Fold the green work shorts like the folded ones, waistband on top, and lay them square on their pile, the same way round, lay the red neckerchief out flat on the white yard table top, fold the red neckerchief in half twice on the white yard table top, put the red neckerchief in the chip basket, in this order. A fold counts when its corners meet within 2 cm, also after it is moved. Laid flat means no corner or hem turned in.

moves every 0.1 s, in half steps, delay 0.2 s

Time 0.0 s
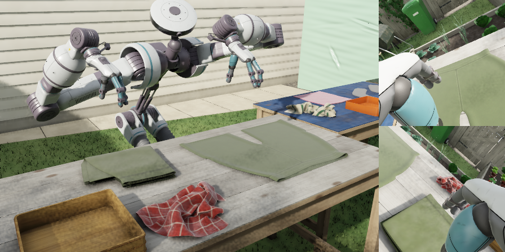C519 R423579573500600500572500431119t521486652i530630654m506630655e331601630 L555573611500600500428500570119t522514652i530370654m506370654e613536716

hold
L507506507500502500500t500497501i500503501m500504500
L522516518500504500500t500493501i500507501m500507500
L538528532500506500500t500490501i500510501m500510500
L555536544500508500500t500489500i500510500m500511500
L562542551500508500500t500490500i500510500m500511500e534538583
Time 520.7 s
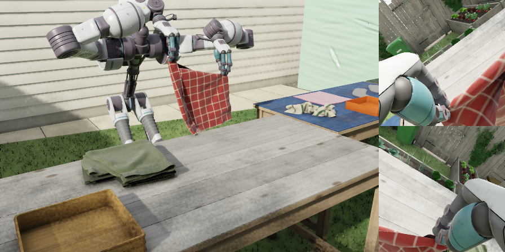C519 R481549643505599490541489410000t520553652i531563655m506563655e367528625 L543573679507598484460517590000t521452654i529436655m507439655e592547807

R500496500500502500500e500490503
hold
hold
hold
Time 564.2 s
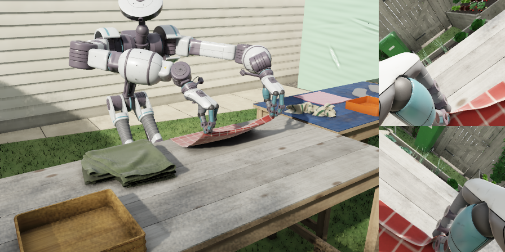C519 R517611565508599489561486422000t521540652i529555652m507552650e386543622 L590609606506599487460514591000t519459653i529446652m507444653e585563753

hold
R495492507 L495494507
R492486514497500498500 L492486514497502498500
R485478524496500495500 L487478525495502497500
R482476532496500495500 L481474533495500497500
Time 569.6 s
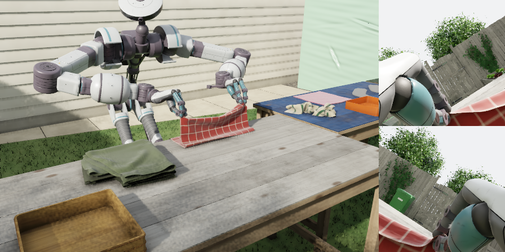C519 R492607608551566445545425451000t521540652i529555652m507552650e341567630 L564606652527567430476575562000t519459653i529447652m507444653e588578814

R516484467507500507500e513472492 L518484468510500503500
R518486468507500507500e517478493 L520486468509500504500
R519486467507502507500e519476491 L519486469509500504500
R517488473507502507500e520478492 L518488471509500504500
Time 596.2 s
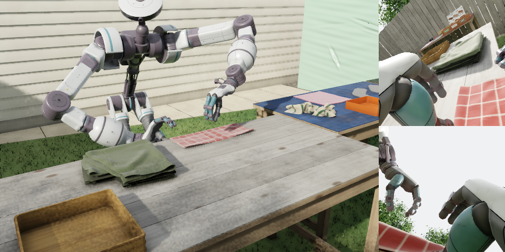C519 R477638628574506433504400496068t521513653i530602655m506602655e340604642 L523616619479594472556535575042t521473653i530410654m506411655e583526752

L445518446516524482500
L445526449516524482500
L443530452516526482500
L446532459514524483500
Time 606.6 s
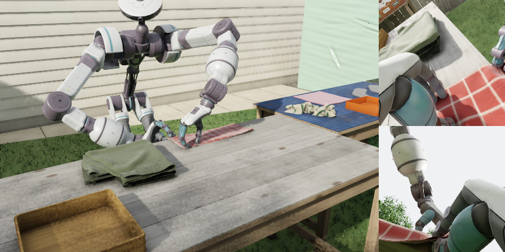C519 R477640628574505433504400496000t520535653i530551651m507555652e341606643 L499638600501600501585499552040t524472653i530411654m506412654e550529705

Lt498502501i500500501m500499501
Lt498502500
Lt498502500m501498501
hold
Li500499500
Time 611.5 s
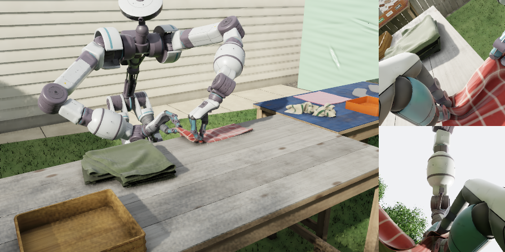C519 R486630634572505431536412532000t519537653i528553651m506556652e340594638 L508633605499600500585501552000t521452654i532436655m505438654e558526713

R526478516475498524500t505527490i501486493 L515486510
R524480515478498521500 L515488510
R522480513480498518500e506474487 L515490510
R516484512485498514500e510478490 L513490506
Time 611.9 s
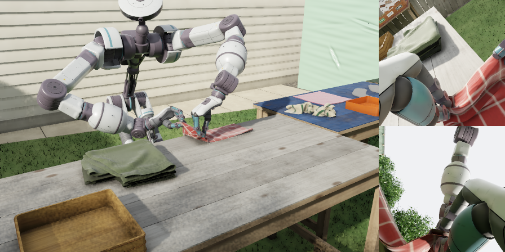C519 R492625637572505430550426546000t519539652i529554652m506555652e340589636 L511630607499600500585501552000t521452654i532436655m505438654e560524715

R511488508490500510500 L509492504
R505494503495500507500
hold
hold
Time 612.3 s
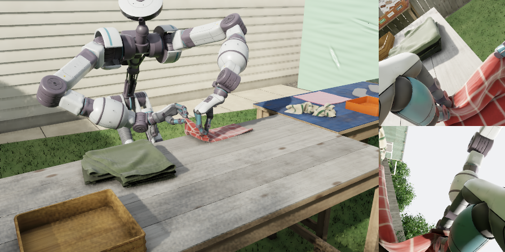C519 R495622640571505430557437554000t519539652i529555652m506555652e341585634 L514628609499600500585501552000t521452654i532436655m505438654e561523717

hold
hold
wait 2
R508492503495500504500 L503492502
R514482508489500509500 L510482507
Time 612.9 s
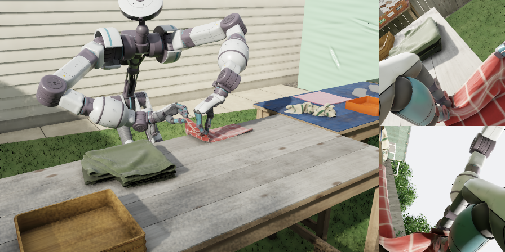C519 R496622640571505430557439554000t519539652i529555652m506555652e341584634 L514628609499600500585501552000t521452654i532436655m505438654e561523718

R522470513483500517500 L516470512499500502500
R526466519479500522500 L521466515
R531462519475500524500e520460482 L524464515498500503500
R531466519475500524500e528452478 L524466515
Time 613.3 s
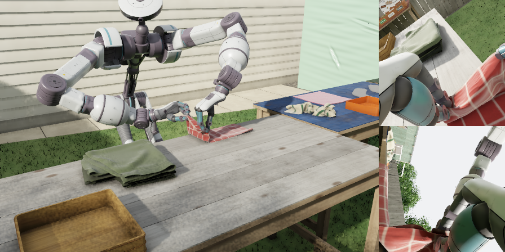C519 R498619641571505430561446558000t519539652i529555652m506555652e342582633 L516625610499600500585501552000t521452654i532436655m505438654e562521720

R531468519475500524500 L526470516498498503500
R532470520478498524500 L527470517
R534470522479498522500 L531468519498500503500
R535468523481498521500e555438478 L532466520497500505500
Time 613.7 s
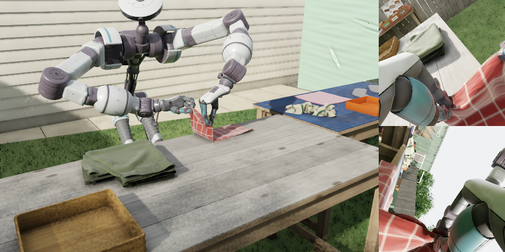C519 R504612645570504429568467565000t519540652i529555652m506555652e347574629 L520618613498600498585503552000t521452654i532436655m505438654e566519725

R540470523481498521500 L537470521497500508500
R541476525479498522500 L538474522497500508500
R543488526479498522500 L540486523497500508500
R541498525478498524500e585428487 L541498525494500508500
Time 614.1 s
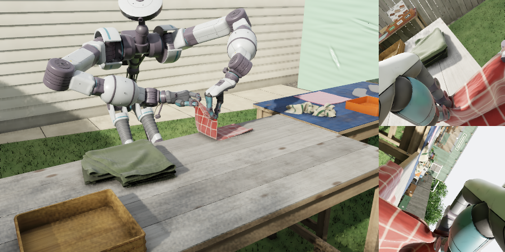C519 R511606649570504429571487569000t519540652i529554652m506555652e357563625 L526611617494600496585507552000t521452654i532436655m505438654e571517733

R540512523478498524500e590430490 L541510525494500508500
R540520523478498524500 L540518523494500508500
R537530524479498522500 L538524522496500509500
R537530521479498522500 L537528521496500509500
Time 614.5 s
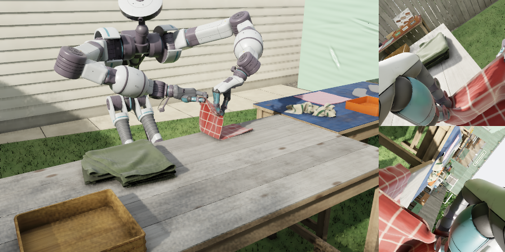C519 R520605654571504429570509571000t518540652i529554652m506555652e374549622 L534610621489599492584513552000t521452654i532436655m505438654e576521741

R533532519479498522500e593448510 L533526519494500508500
R533530519478496524500 L531528519494500508500
R531532519477496523500 L531528519493500510500
R531536519477496523500 L529534518495500511500
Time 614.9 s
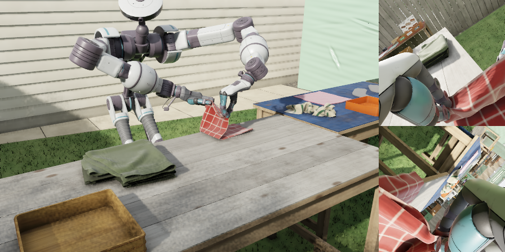C519 R527611659571504430566530569000t518540652i529554652m506555652e392540622 L541615625483598489584520551000t521452654i532436655m505438654e581529747

R529540518477496523500e584474520 L529536518496500509500
R528540515478496524500e572488519 L527534514494500508500
R524540515481498521500 L525532513494500508500
R520536514486498517500 L518532513495500507500
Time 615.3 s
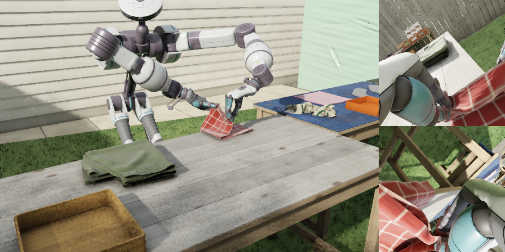C519 R533618663573504432557551564000t518540652i529554652m506556652e409532626 L547621629476596486582528550000t521452654i532436655m505438654e584538752

R516524509489498512500e544494514 L514522508497500505500
R511516505491498509500e526502509 L511516505
R504510505e513504502
Re506502502
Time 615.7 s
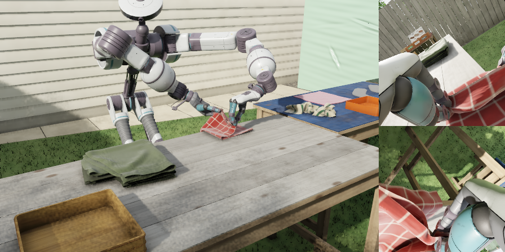C519 R538625665574505433549564559000t517540652i529554652m506556652e420531630 L551627631472594483581533549000t521452654i532436655m505438654e586544755

hold
R500498500
hold
hold
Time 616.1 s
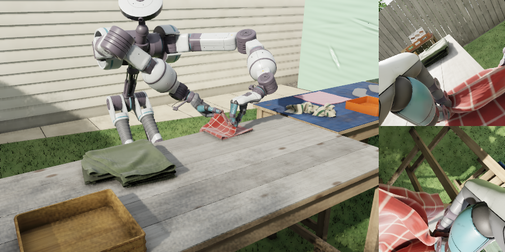C519 R538626666574505433548566557000t517540652i529554652m506556652e422532630 L551628631471594482580534549000t521452654i532436655m505438654e586545755

hold
hold
R502504501497500505500e506504502 L503502502499498502500
R507510505491500509500e513506502 L507506505498498503500
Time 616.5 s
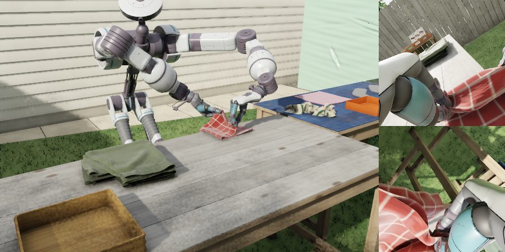C519 R539626666574505433548566558000t517540652i529554652m506556652e422532630 L552628631471594482580534549000t521452654i532436655m505438654e586545755

R513516506487498511500e523512506 L513510506497500505500e503512507
R516518509485498514500e524518507 L514512508495500507500
R516518509484498516500e530516509 L515510506494500508500
R515522510483498517500e532516510 L514514508495500507500
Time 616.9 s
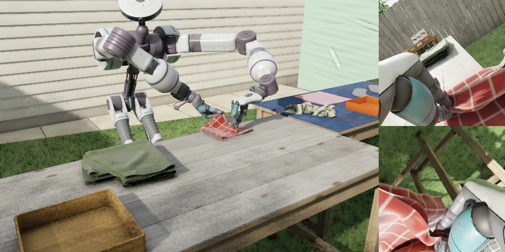C519 R540629666574505433544572554000t517540652i529554652m506556652e424533631 L553629632469593481579536549000t521452654i532436655m505438654e587547756

R515524510482498519500e534518512 L515516510497500508500
R520512507480498518500e532512513 L518502506494500508500
R515520510480498518500e534522514 L515514510496500509500
R516518509481498516500e532522513 L516514509494498508500
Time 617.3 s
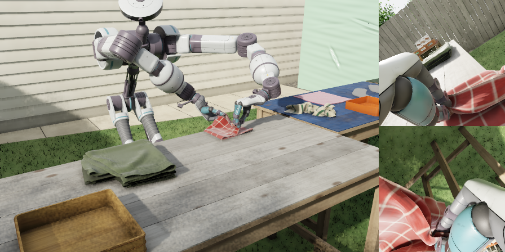C519 R543632668575506434533583544000t517540652i529554652m506556652e430536633 L556630633464591478577542547000t521452654i532436655m505438654e587551758

R516518509482496514500e526530511 L514510508494500508500
R513518509485496514500e517530504 L511512508495500507500
R511506505487498511500e513528506 L509502501497500505500
R504508505491500509500e509524504 L505506503499500504500
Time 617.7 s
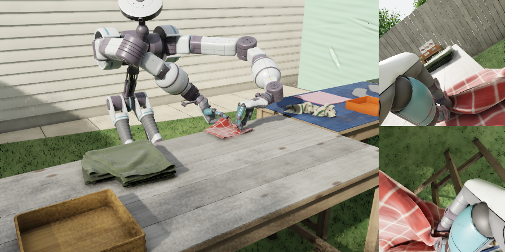C519 R546637670576506435523591534000t517540652i529554652m506556652e436541635 L558633635459588474575548546000t521452654i532436655m506438653e588556760

hold
hold
hold
hold
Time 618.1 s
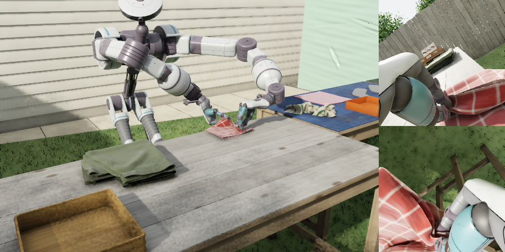C519 R547638671575506435518594529000t517540651i529554652m506556652e438546636 L559634636457586474573550545000t521452654i532436655m506438653e588558760

R500500500
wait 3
R497500500498498499500e490510493 L497500498
R492500501e483522490 L492500497
R487502501e476532488 L491502496
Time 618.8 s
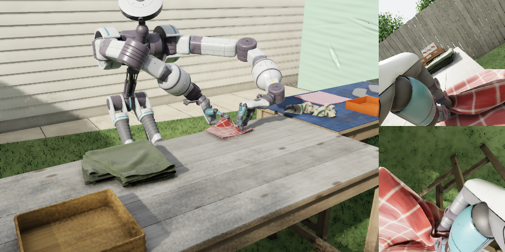C519 R548637671575506435518594529000t517540651i529554652m506556652e438546636 L559634636457586474573550545000t521452654i532436655m506438653e588558760

R490500500e476528488 L492498494498500499500
R493502500
hold
hold
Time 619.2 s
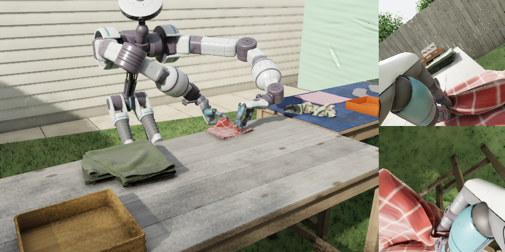C519 R546638670576505435518594529000t517540651i529554652m506556652e434550634 L558633635457586474574550545000t521452654i532436655m506438653e588557760

hold
hold
hold
Lt504471488i497520491m501505497
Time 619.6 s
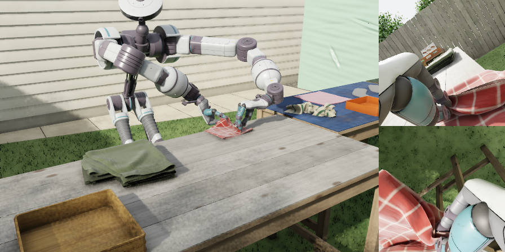C519 R546638670576505435518594529000t517540651i529554652m506556652e433551633 L558634635457586473574550545000t521452654i532436655m506438653e588557760

L501498498t502488494i498501499m500495499
L501496498501500498500t501508499i499488500m500487500
L501494498t502515500i501482500m500482501
Lt502518501i501481500m500481502
L500496500t500512501i500489499m500489501
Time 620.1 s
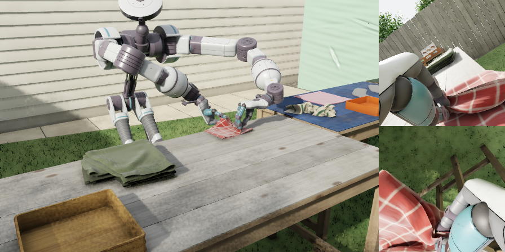C519 R546638670576505435518594529000t517541651i529554652m506556652e433551633 L558633635458587474574550545000t520452652i529433656m506433653e588557760

L502496501t500504500i500497499m500496500
L502494501m500501500
L503490502501500498500t500499500
R500500500 L507482505502500497500
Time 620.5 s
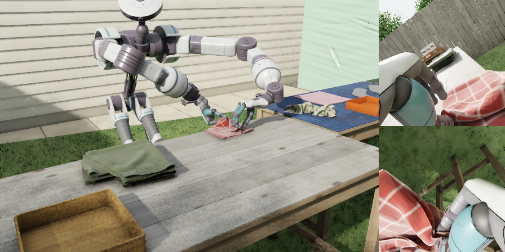C519 R546638671576505435518594529000t517541651i529554652m506556652e433551633 L558632635458587474574549545032t522468653i530416655m506416654e588556760

L511474505502500497500
L516470509502500497500
L517470510503500495500
L517468510503500495500
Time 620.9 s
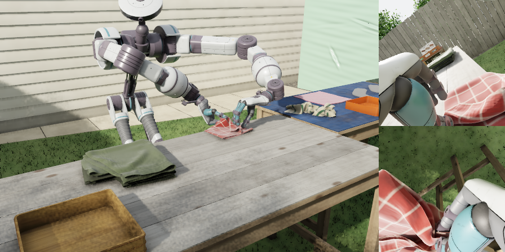C519 R546638670576505435518594529000t517541651i529554652m506556652e433551633 L559629636459588475575548546031t522468653i530416654m506417655e588554761

L516470509503500495500
L517468510502500497500
L521466512503500495500
L527462514505500493500
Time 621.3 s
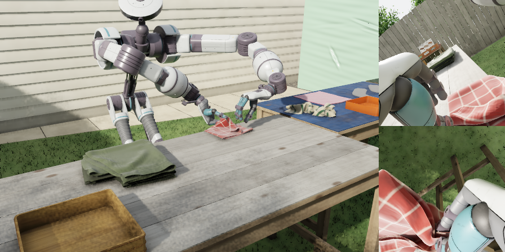C519 R546638671576505435518594529000t517541651i529554652m506556652e433551633 L563623638462590476576544547031t522468653i530416654m506417655e589549763

L530458516506500492500
L530460516506500492500
L522470513505500493500
L516480509503502495500
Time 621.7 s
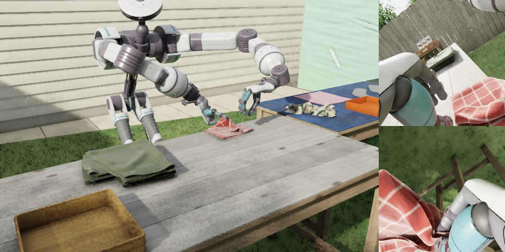C519 R546638670576505435518594529000t517541651i529554652m506556652e433551633 L568616640466592479578540548031t522468653i530416654m506417655e589544766

L508492503
L503496500501500498500
hold
hold
